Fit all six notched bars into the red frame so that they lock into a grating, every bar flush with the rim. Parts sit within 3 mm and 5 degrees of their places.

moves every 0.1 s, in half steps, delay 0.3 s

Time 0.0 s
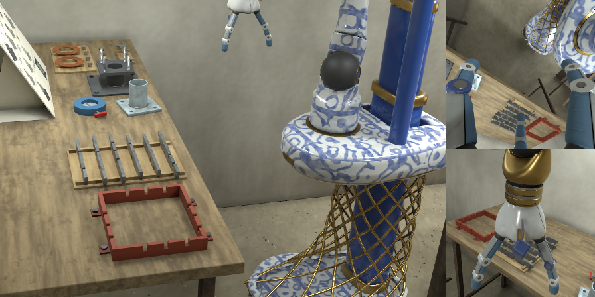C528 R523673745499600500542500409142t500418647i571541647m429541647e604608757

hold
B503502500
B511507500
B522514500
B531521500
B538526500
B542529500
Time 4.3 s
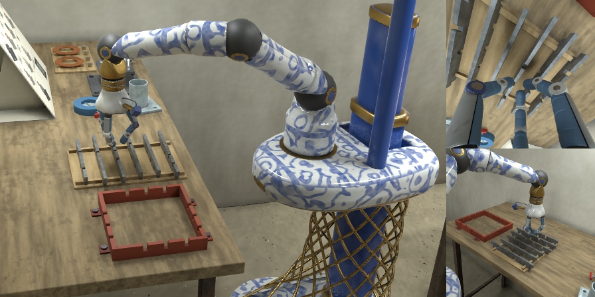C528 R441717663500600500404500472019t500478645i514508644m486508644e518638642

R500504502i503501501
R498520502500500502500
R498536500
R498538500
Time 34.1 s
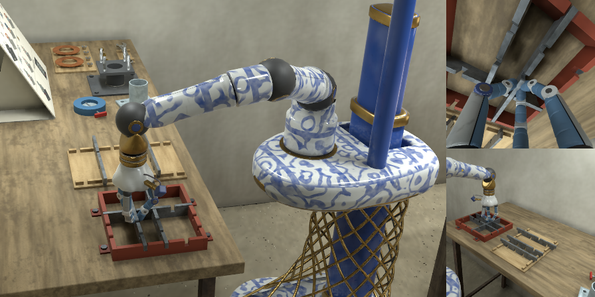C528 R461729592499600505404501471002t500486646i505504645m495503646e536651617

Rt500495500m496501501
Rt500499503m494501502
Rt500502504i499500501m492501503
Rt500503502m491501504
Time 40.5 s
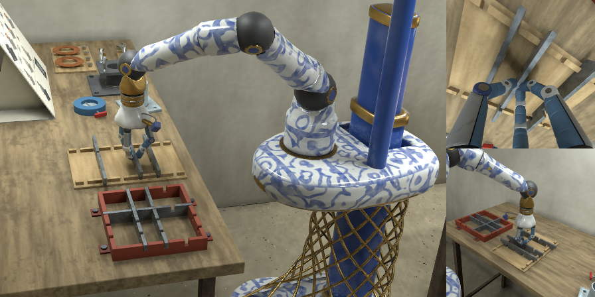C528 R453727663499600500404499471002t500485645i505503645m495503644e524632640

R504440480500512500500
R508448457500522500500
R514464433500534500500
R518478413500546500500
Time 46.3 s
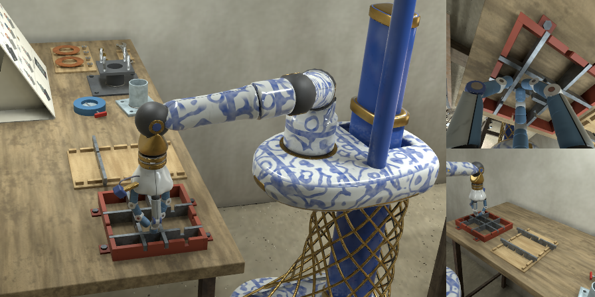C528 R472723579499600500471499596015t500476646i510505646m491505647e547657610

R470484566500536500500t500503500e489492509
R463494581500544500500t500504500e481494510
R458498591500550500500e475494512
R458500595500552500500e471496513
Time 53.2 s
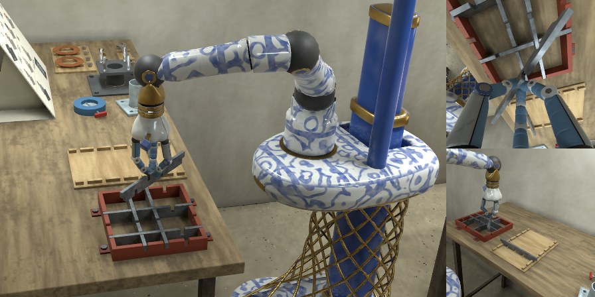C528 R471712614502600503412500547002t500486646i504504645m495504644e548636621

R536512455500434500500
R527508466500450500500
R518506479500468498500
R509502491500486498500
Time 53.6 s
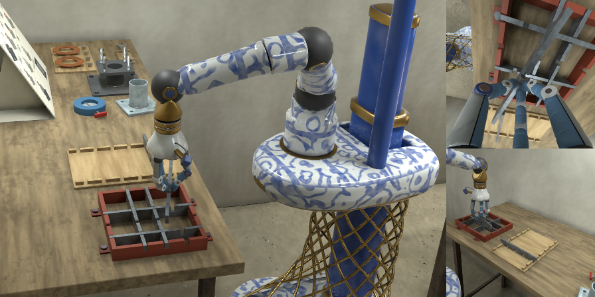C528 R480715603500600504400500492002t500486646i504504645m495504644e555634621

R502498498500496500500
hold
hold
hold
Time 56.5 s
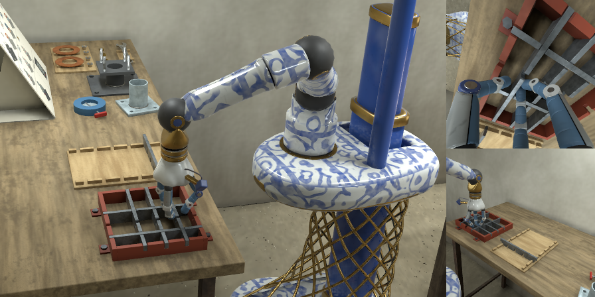C528 R483729599500600504404501473015t500473643i508505646m492505646e556638618

Ri498497499m496498500
Ri497497499m496498500
Ri496498498m496498499
hold
R500490502i500499499m499500500
R498476502i502500501m500500501
R498462500t500498500i503501501m500501501
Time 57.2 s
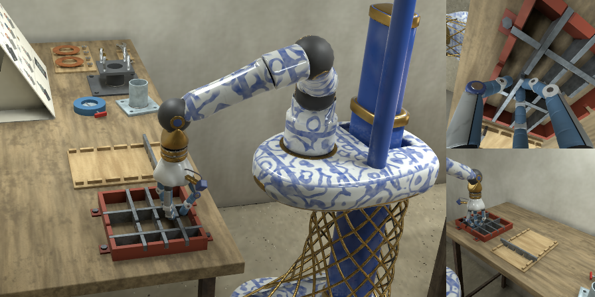C528 R483729598500600504404501472013t500476646i509505647m491505646e556638618

R500456500t500496500i505503500m497503500
R497458512t500495501i510506500m490506500
R492462527t500498501i510506500
R485472553t500501500e498480518
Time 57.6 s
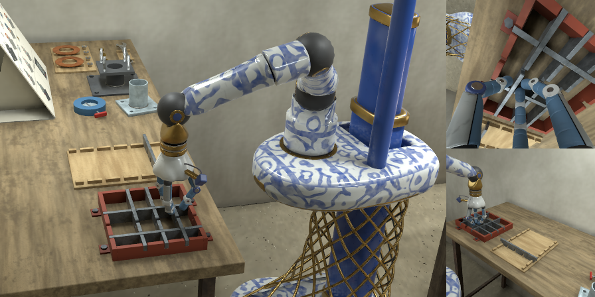C528 R483724599500600504404501473014t500476646i509505647m491505647e556636619

R481482577498500500500t500503500i503502500m497502500e494476524
R478492594t500504500e485474529
R473496606498500500500t500504500e477474532
R470498610e471476534
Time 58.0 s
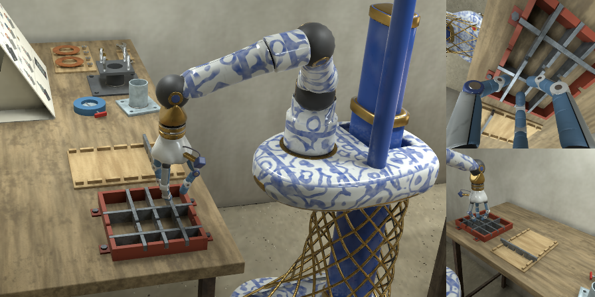C528 R481716605500600504404501472031t500472647i519510647m482510647e556631623

R472500612500500500500e467480533
R472504612498498500500e463484533
R472506610
R472508610
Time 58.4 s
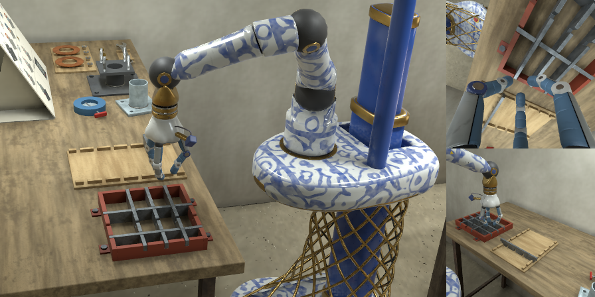C528 R475715626500600502404500472029t500477646i519511647m481511646e551625630

R472512610500500500500
R475514600e451504530
R476514590500500500500e454508526
R482510567e464506521
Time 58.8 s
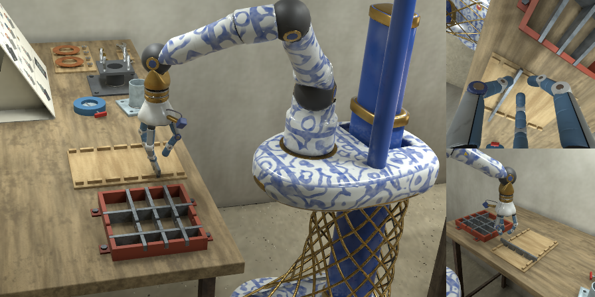C528 R469717650500600500404500472029t500477646i519511647m481511646e542622637

R488506543e479504516
R496502522500500502500e489502507
hold
R500500500500500500500
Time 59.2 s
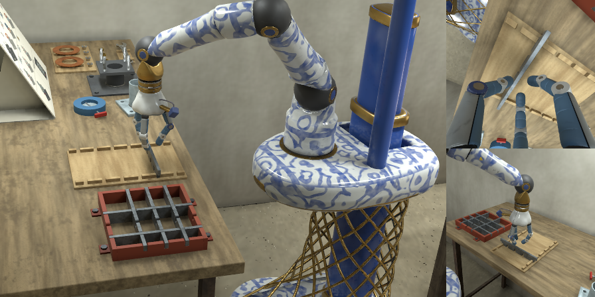C528 R463719669501600500404500471029t500477646i519511647m481511646e533623644

hold
R500502500
R500512502
R498524502
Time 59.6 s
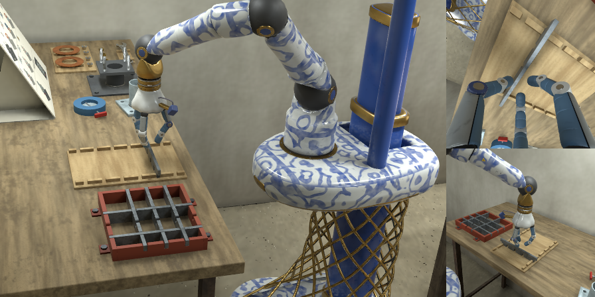C528 R463720671500600499404500471029t500477646i519511647m481511646e531623644

R498530502
R498530500
R500520500
hold
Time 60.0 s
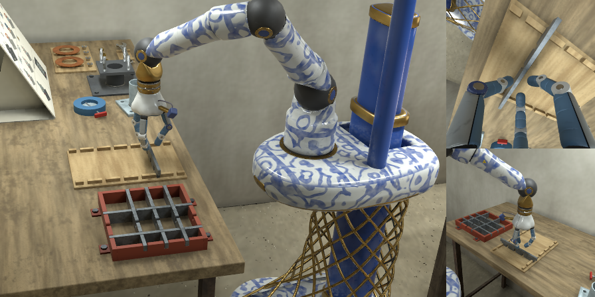C528 R462723672500600499404500471029t500477646i519511647m481511646e530625644

hold
hold
Rt500505500i495498500m504498500
hold
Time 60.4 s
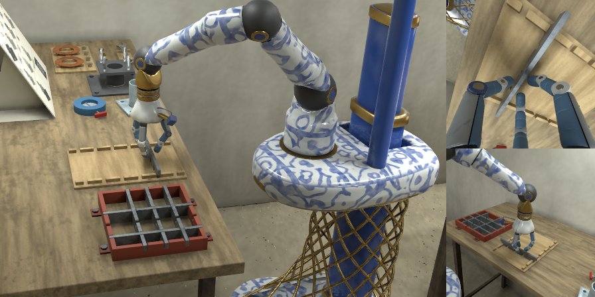C528 R462727672500600499404500471029t500477646i519511647m481511646e528626644

Rt500505500i495497500m504498500
Rt500505500i495497500m504497500
Rt500505500i495497500m504497500
Rt500499500i495497500m504497500
Rt500498500i495497500m505498500
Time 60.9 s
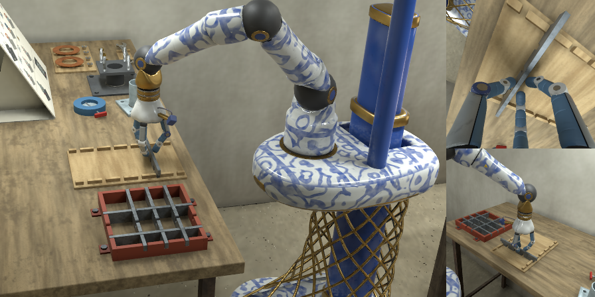C528 R462727672500600499404500471020t500482646i515509647m484509647e528626644

Ri494496499m505497500
Ri494496499m505497500
Rm505497500
Rm505497500
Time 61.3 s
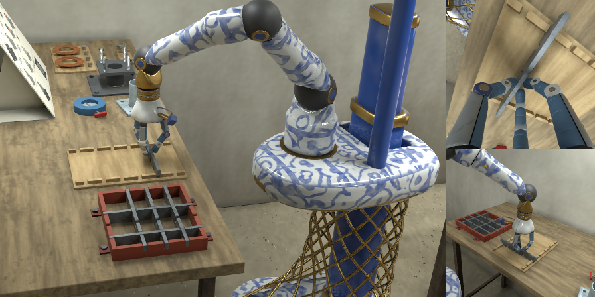C528 R462727672500600499404500471012t500483647i510506647m489506647e528626644

Rt500511495i487492491m513493491
Rt500522488i475485479m524486479
Rt500529481i466481466m532481466
R500494500t500528482m531482469
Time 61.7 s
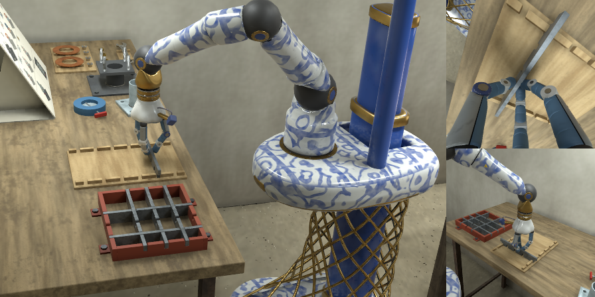C528 R462727672500600499404500471007t500482647i507504648m493504648e528626644

R500486500i467481468
R500472500t500527483
R500456500
R501444494500496500500
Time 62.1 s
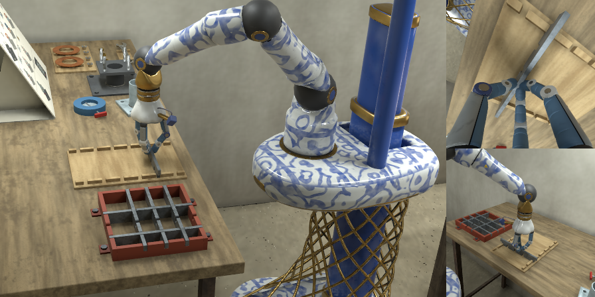C528 R462727672500600499404500471001t500485645i505503646m495503645e528626644

R502440480500490500500e528482500
R503448460500480500500
R506462436500466498500
R505478416500454498500
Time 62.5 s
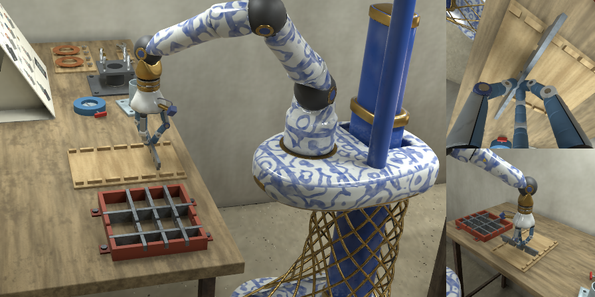C528 R462719671500600499405500470001t500485645i505503646m495503645e532623645

R507490400500448500500
R507496392500444500500e522504478
R508498390500442500500e516510475
R508500390500440500500e512510479
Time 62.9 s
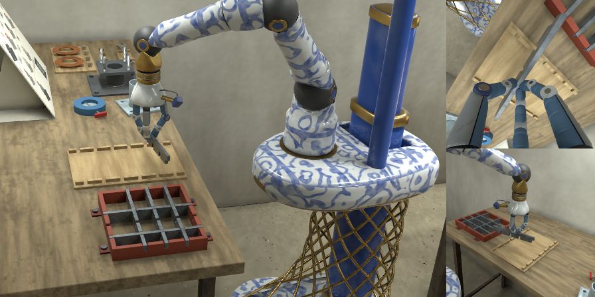C528 R463710659500600500414500449001t500485645i505503646m495503645e538620644

R507498392498440500500e508512479
R507498392498442500500e502516478
R508504390500442500500e498520476
R507510392500442500500e494524473
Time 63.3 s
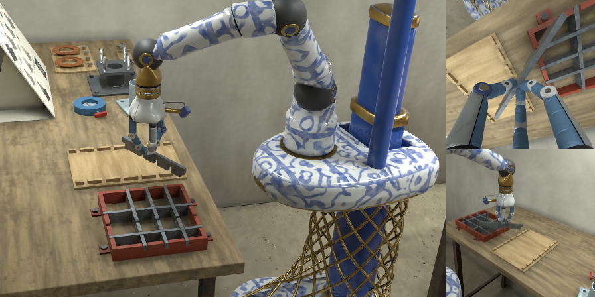C528 R465710635500600501443501418001t500485645i505503646m495503645e542621639

R507512392498442500500e490530471
R507516396498444500500
R506516404498450500500
R507512422498458500500
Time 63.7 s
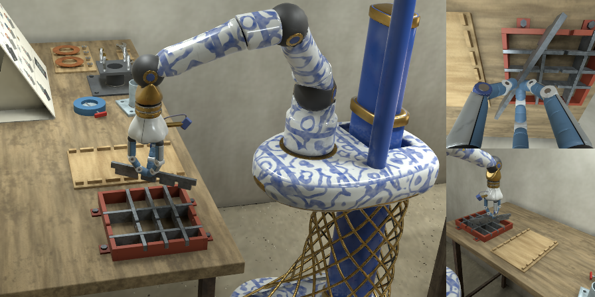C528 R467712612500600501483501401001t500485645i505503646m495503645e542626634

R505508448498470500500
R501504470500482502500
R499500488
R500498498
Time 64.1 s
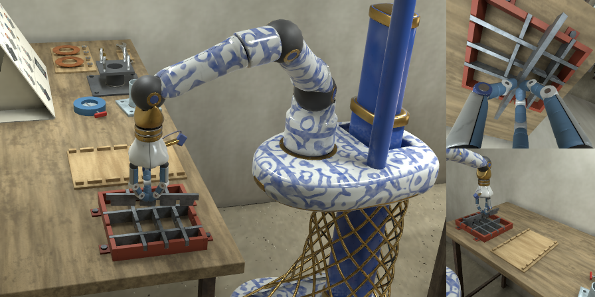C528 R469715591500600501521501402001t500485645i505503646m495503645e539633628

hold
hold
R500504500498500498500
R500514500
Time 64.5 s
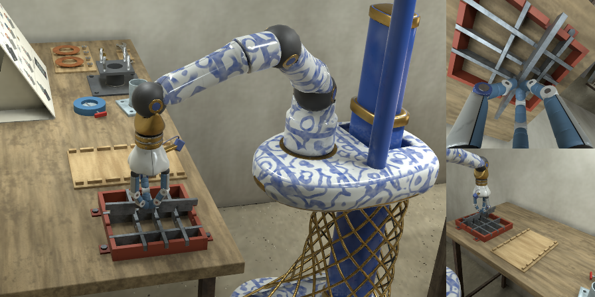C528 R470716587499600501529501404001t500485645i505503646m495503645e539635627

R500522502498500498500
R502524500
R502524500
R500520500
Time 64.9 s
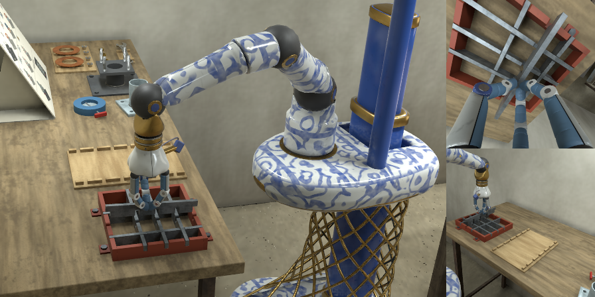C528 R469718587500600500529500404001t500485645i505503646m495503645e538636627

R502512502
R504508502
R504510502
R500514500
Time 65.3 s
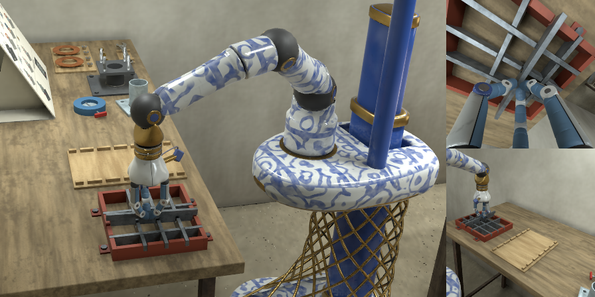C528 R470723587500600500529500404001t500485645i505503646m495503645e537637626

R498516500
R498514500
R498508500
hold
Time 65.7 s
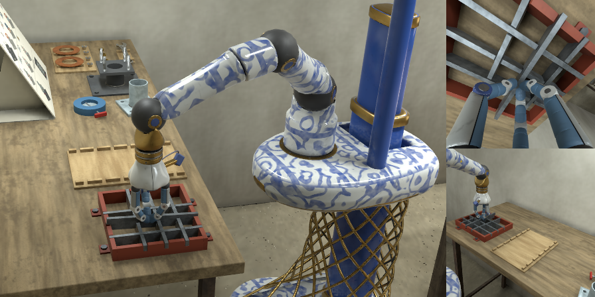C528 R470726587500600500529499404001t500485645i505503646m495503645e537638625

hold
R500500500t500510494i482490487m515491489
Rt500486499i504502500m496502501e505504494
Rt500489498i503502501
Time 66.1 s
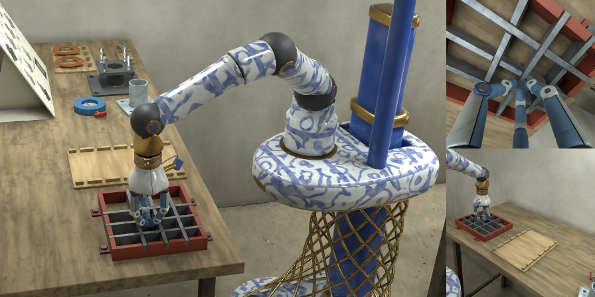C528 R470728587500600500529499404001t500485645i505503646m495503645e536639625

R500500502t500488498
Rt500497501i503502501m496503502
Rt500503502i504502502m495503503
Rt500505502i506502502m493503504
Rt500504501i508503502m491503504
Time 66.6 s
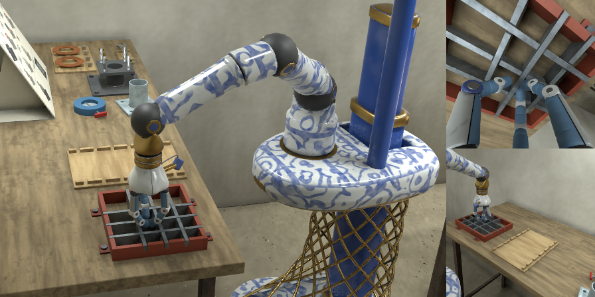C528 R470728587500600499529499404012t500473644i507504646m494504646e537639624

Ri509502502m489503504
Rt500501500i510502503m488502504
Ri511501504m486502504
Ri512501505m485502503
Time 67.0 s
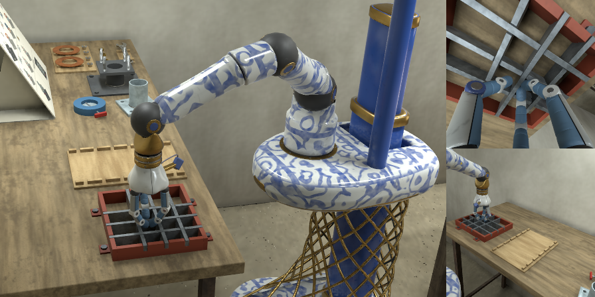C528 R470728587500600499529499404011t500477646i507505646m493505647e537639624

R500502500i508501504m490502503
R500494498i503500501m497501501
R500482496t500499500i500500499m501500501
R500468498t500498500i500501498m501501500
R502454502t500494500i507505499m494504499
R505440506t500489500i515509500m484509499
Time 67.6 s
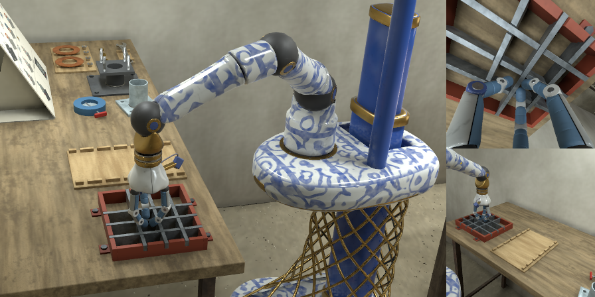C528 R470727587500600499529499404014t500477646i510505647m491505647e537639624

R511428511t500486501i517510501m481510500
R519426518t500491501
R520432520t500498500e526464518
R519444518t500502500i503502500
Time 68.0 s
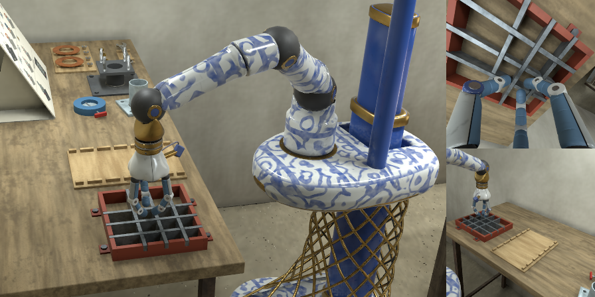C528 R470718587500600500529499404027t500471646i515509646m485509646e538635627

R517460514t500504500
R509480509t500504500i501500500
R504494504
hold
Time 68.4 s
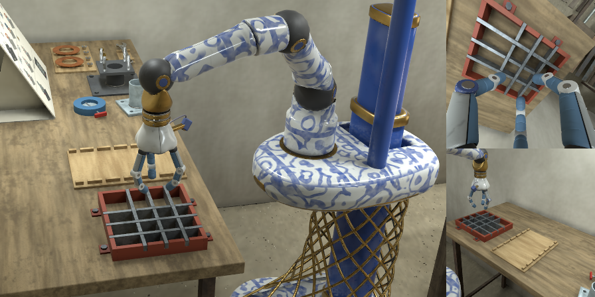C528 R474704591500600499529499404051t500463646i527516646m472516647e543627631

R500500500
hold
hold
hold
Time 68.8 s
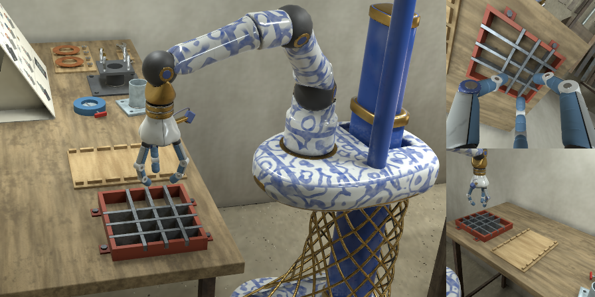C528 R475701592500600500529500404049t500467647i528516646m471517647e545625633

hold
hold
hold
hold
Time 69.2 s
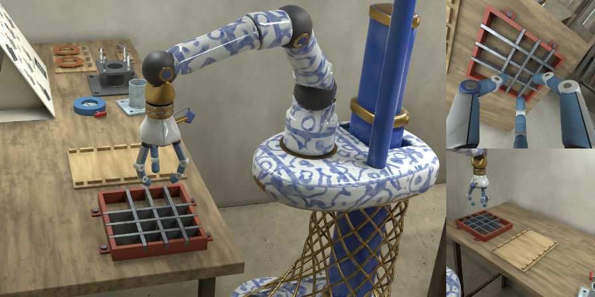C528 R475701592500600500529500404049t500467647i528516646m471517647e544625632

hold
hold
hold
hold
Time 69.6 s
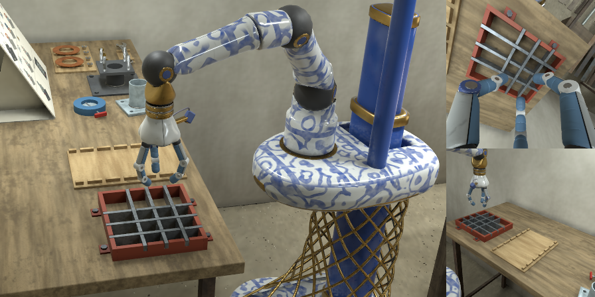C528 R475701592500600500529500404049t500467647i528516646m471517647e544625632

done
